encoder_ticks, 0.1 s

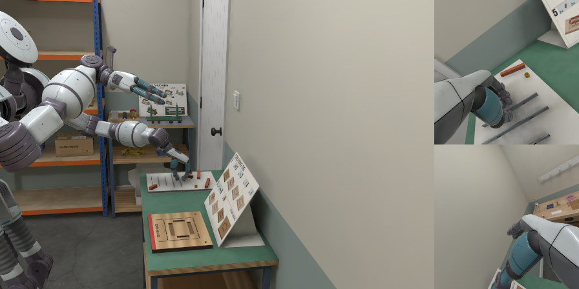R joints 104 54 -60 129 -147 102 -36, 701 -213 1435, 83 35 -43, 39 -92 2, 119, tips 21 -14 152, 30 130 154, 6 130 155. L joints 41 55 -32 98 34 -63 43, 721 438 855, 0 0 -100, -98 -21 0, 13, tips 21 -41 153, 33 -75 155, 9 -74 154. Torso joints 521. Base. Camera 956 -1736 1729, -2 95 -30, 100 3 3
3234,2658,1360,3520,377,3210,1633,119,21,-14,152,30,130,154,6,130,155,2519,2672,1685,3167,2435,1332,2532,13,21,-41,153,33,-75,155,9,-74,154,521,0,0,2048

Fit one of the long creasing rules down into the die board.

3234,2658,1360,3520,377,3211,1633,119,21,-14,152,30,130,154,6,130,155,2512,2674,1688,3171,2433,1338,2537,12,21,-42,153,33,-74,155,9,-74,154,521,0,0,2048
